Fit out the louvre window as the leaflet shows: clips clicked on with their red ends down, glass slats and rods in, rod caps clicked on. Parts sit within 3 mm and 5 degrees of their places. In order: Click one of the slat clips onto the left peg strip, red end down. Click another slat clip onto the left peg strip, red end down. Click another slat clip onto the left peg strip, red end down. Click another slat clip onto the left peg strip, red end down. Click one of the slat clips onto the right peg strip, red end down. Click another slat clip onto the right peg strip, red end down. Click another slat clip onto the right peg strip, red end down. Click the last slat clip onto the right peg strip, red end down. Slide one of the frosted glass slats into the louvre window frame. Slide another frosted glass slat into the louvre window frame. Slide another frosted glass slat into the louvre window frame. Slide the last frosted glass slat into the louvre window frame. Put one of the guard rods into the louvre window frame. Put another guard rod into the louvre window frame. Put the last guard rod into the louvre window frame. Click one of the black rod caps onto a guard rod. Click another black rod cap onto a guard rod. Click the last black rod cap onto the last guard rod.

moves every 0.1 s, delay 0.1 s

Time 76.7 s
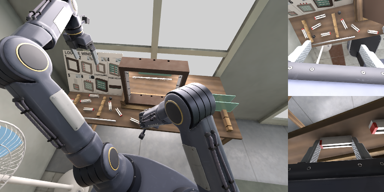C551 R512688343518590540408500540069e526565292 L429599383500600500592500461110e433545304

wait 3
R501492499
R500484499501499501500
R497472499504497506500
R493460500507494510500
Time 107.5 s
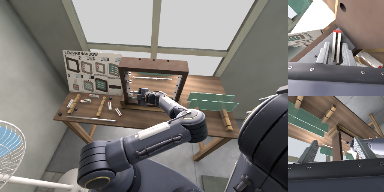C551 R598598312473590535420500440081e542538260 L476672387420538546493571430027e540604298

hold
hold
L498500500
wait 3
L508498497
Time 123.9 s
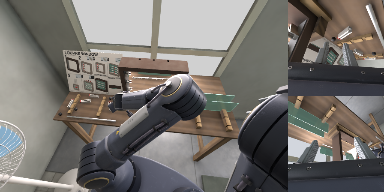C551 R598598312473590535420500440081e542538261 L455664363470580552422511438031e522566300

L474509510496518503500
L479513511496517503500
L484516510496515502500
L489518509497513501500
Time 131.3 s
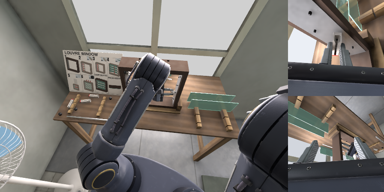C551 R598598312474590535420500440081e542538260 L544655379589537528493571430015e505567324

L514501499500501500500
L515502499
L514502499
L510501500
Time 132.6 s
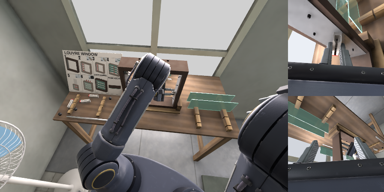C551 R598598312473590535420500440081e542538260 L546655379589537527492571430015e504567324

L500500499
L500500499
hold
hold
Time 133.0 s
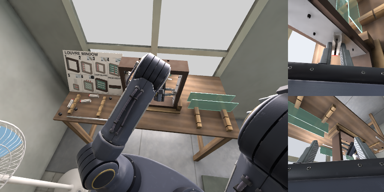C551 R598598312474590535420500440081e542538260 L546656379589537527492571430025e505567323

hold
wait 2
L490497499e499500501
L480496497500499500500
L474495495496496501500
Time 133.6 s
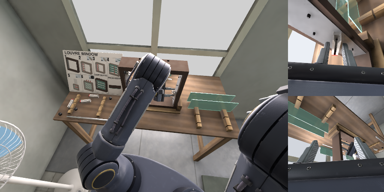C551 R598598312473590535420500440081e542538260 L545655379589537527492571430027e505567323

L470495492491492502500
L465496487489489502500
L462496483489488502500e486482490
L460495481489487502500e485481488
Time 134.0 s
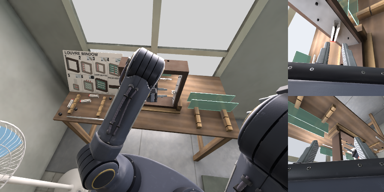C551 R598598312473590535420500440081e542538260 L532654375585542533499563422027e499561322

L459496480488487501540e482481489
L457497480488486501540e480482490
L456497480489486501540e479483490
L457497481490487501540e478484491
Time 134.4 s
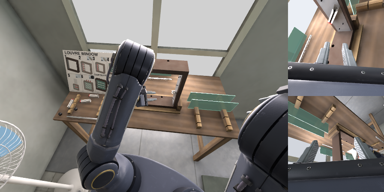C551 R598598312473590535420500440081e542538261 L516652368577549540512550414028e491552317

L457497483489487500537e477486491
L456498486489486500500e477488491
L455499489489486500500e477490493
L454500492489486500500e478492495
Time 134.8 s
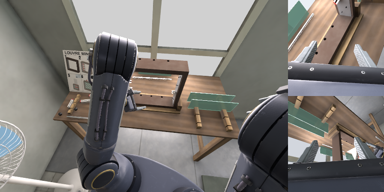C551 R598598312473590535420500440081e542538261 L494651360567558547533534412085e481546313

L453500496489486500500e480494498
L454502501490486500500e485498502
L453503505490486500500e488502506
L452504510490486500500e490506511
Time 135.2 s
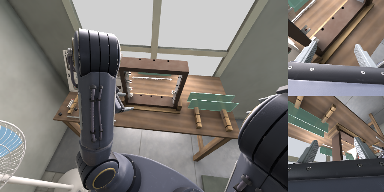C551 R599598312474590535420500440081e542538261 L474652359557565550552520417085e472543312

L453505513491485500500e492508515
L453507517491484500500e494512519
L454508519492485500500e495515522
L455509521493485501500e495517523
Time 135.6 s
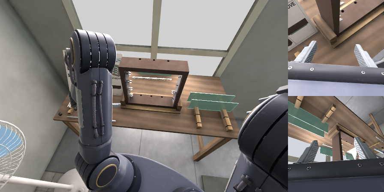C551 R599598312474590535420500440081e542538261 L453654365545573552570508429085e468547318

L454510523494483501500e494518523
L455510523495483501500e494520523
L457511523495483501500e494521523
L458513524496483501500e493523523
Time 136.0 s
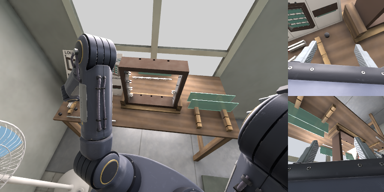C551 R599598312474590535420500440081e542538260 L436658373534578553583502444085e465555328

L459514524497482501500e492524522
L462517523497482501500e494526521
L466519522498483501500
L474519519499485501500
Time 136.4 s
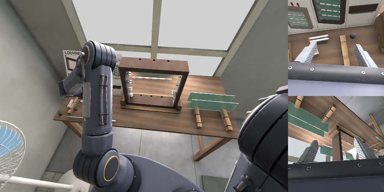C551 R599598312474590535420500440081e542538260 L416666385517582555596500471085e462566338

L481518515499487500500
L489517510500490500500
L494515506500493501500
L498508503500496501500
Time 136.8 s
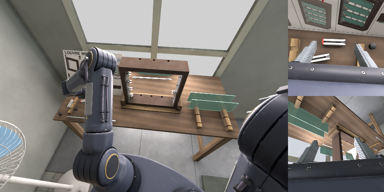C551 R599598312474590535420500440081e542538260 L407674392506583556600499490085e460574344

hold
hold
hold
hold
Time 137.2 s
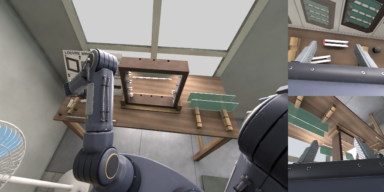C551 R599598312474590535420500440081e542538260 L406677394504583556600500494085e460576345

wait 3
L501507502
L501515504
L501519505e499518509
L501518506e500517508
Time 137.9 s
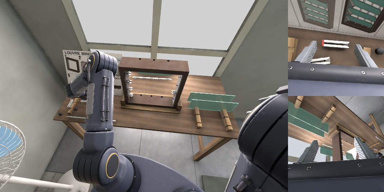C551 R599598312474590535420500440081e542538260 L406681395503583556600500494085e460579346

L501515504e499514506
L500509502e499510504
hold
hold
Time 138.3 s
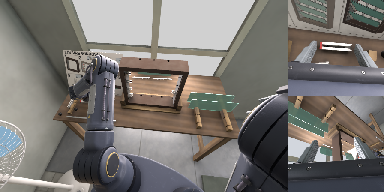C551 R599598312474590535420500440081e542538260 L406687397504583556600500493085e460585349

L500499499
L500499499500500500460
L501499499500500500460
L501499499501500500460
hold
L500499499500500500460
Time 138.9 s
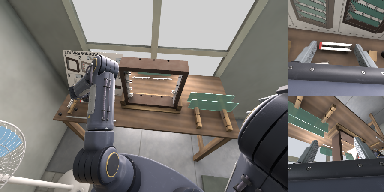C551 R599598312474590535420500440081e542538260 L407687397504583556600500493078e460585349

L500499499500500500490
L500499499500500500490
L500499499500500500490
hold
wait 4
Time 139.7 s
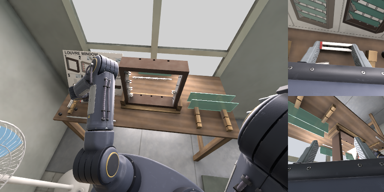C551 R599598312474590535420500440081e542538260 L406687397504583556600500493069e459585349

L500492499
L502483498500500499500
L511473492502502495500
L522467486504504490500
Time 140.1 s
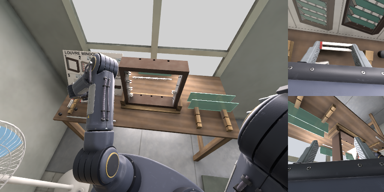C551 R599598312474590535420500440081e542538260 L407683396505583556600498493069e460582348

L533468480506505486500e496470483
L542474477506506484500e497474484
L547479476505506483500e496477485
L549482476505506483500e495481486
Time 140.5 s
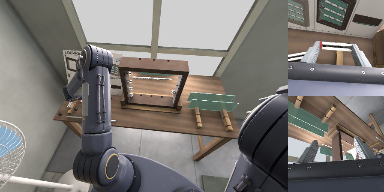C551 R599598312474590535420500440081e542538260 L423670388526574562597479485069e458570341

L549484476505506483500e495486488
L550485477505506483500e495489490
L552485477504506482500e496491492
L551485478504506482500e496494495
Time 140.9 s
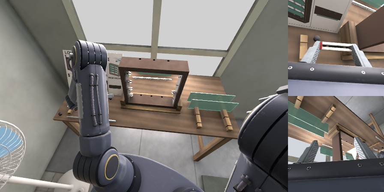C551 R599598312474590535420500440081e542538261 L444664378548560563587457475069e457562335

L551485479505506483500e497497497
L551484481505505483500e499499499
L551483484504505483500e502501501
L550483487504505484500e504505503
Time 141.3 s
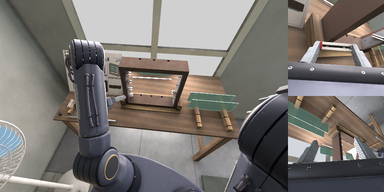C551 R599598312474590535420500440081e542538261 L463658370564544563573440467069e456560333

L548485491505505484500e506507507
L549484494506505484500e508510509
L550484498506505484500e511512510
L552484502507505484500e515514511
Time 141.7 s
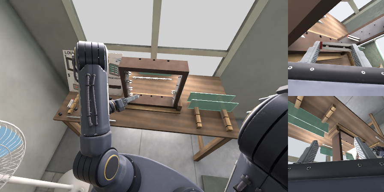C551 R599598312474590535420500440081e542538261 L485651366577523560554427458069e458562335

L552486507507506485500e517516512
L551487511507507485500e519518513
L551488513508508485500
L550489514508508486500
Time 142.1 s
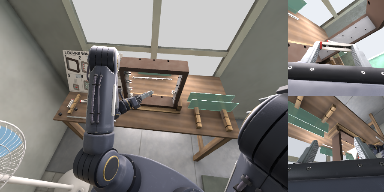C551 R599598312474590535420500440081e542538261 L511645370585494552529422444069e466569340

L548490514507508487500
L548490514507508487500
L542491512507508489500e520521507
L533493509505507491500
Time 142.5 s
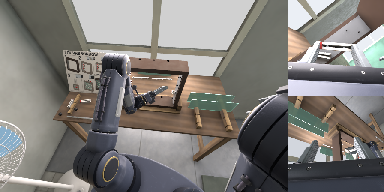C551 R598598312474590535420500440081e542538260 L532640376587471539505425434069e473578345

L526495505504506493500
L519496503503504494500
L510497501
hold
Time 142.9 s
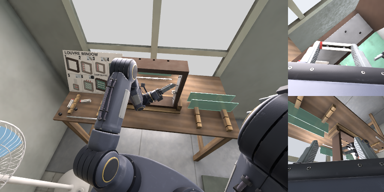C551 R598598312474590535420500440081e542538260 L542638379587460530492429430069e479585347

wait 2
L500500499
hold
L500500499
hold
L499500499
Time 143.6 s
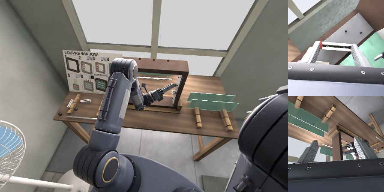C551 R598598312474590535420500440081e542538260 L543638379587461531492429430069e480585347

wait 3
L502499500500501500500
L504499500501501500500
L506499499
L507499499
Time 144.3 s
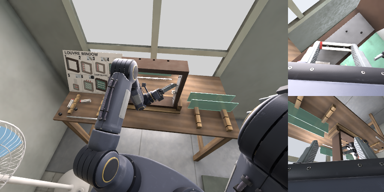C551 R598598312474590535420500440081e542538260 L543639379587460530492429430069e480586347

L509499499
L512499499
L514498499
L517498499
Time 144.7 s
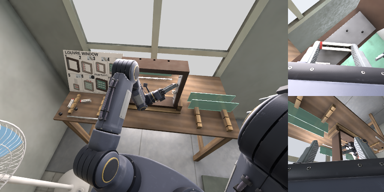C551 R599598312474590535420500440081e543538261 L546639379587460530492430429069e482586347

hold
hold
L506498500
L502499500
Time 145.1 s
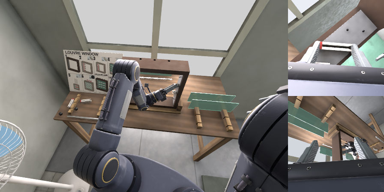C551 R599598312474590535420500440081e543538261 L547639379586460530492430429069e483587347

L499499500
L497499500
hold
hold
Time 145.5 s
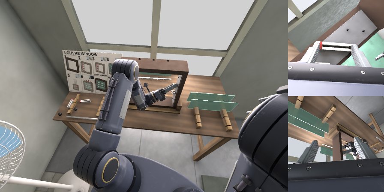C551 R598598312473590535420500440081e542538261 L546639379587460529492430430069e481586347

L500500499
L501500499500500500512
L501500499
hold
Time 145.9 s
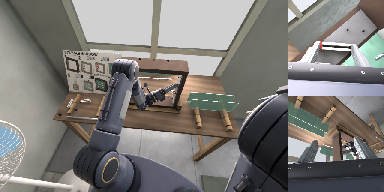C551 R598598312474590535420500440081e542538260 L546639379587460529492430430069e481586347

hold
L501499499
hold
hold
